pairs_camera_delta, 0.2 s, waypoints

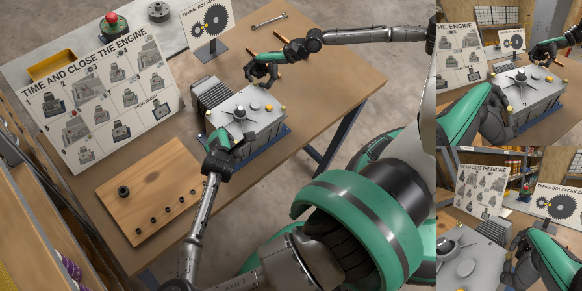R 116 -189 1179, -33 81 48, -81 -51 31, 11, tips 18 29 106, 18 66 108, 6 43 74, -10 40 66, -22 39 59. L 52 -2 1072, 49 17 85, 50 75 -44, 10, tips 17 -29 106, 18 -64 107, 7 -43 74, -9 -40 66, -21 -39 59. Base. Camera 1926, 0 -50 -87

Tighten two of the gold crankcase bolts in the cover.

R: position x=+0 y=-1 z=+0 rotation rx=+0.2 ry=-1.4 rz=-1.5 grip=+1 thumb thumb_x=-1 thumb_y=-1 thumb_z=+0 index index_x=+0 index_y=+0 index_z=+0 middle middle_x=+0 middle_y=+0 middle_z=+0 ring ring_x=+0 ring_y=+0 ring_z=+0 little little_x=+0 little_y=+0 little_z=+0 | L: position x=+0 y=+1 z=+2 rotation rx=-0.1 ry=+4.5 rz=+7.7 grip=+1 thumb thumb_x=+0 thumb_y=+0 thumb_z=+0 index index_x=-1 index_y=-3 index_z=+2 middle middle_x=+0 middle_y=+0 middle_z=+0 ring ring_x=+0 ring_y=+0 ring_z=+0 little little_x=+0 little_y=-1 little_z=+0 | base forward=+0 left=+0 turn_left=+0.0
